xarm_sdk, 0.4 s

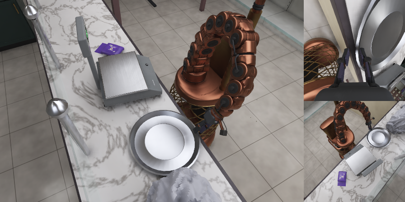R 300 397 974, 48 -9 -87, 86 -16 49, 29. Camera 732 736 1891, -26 -53 -80, -89 45 0
arm.set_servo_cartesian([299.6, 396.6, 974.4, 150.7, 0.0, 79.6])
arm.set_gripper_position(252)

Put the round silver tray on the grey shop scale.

arm.set_servo_cartesian([290.5, 403.6, 972.3, 146.9, -0.5, 78.6])
arm.set_gripper_position(250)
